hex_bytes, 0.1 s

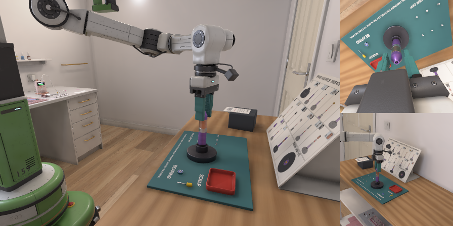R 105 187 588, 0 100 0, 61 0 79, 37. Base. Camera 340, 0 29 96, 100 0 0

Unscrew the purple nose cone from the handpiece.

800800800800800800FAA800800800
